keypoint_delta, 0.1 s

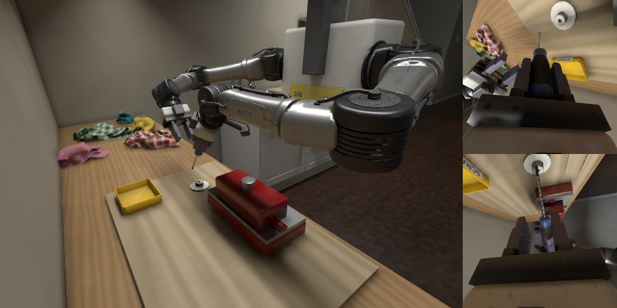R -168 252 751, 38 74 -55, 82 0 57, 34. L -94 240 648, -34 80 50, -23 44 -87, 29. Base. Camera 427, -1 40 92, 100 3 0

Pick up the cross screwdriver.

R499500500501500500501500500 L497482508509494512511530459
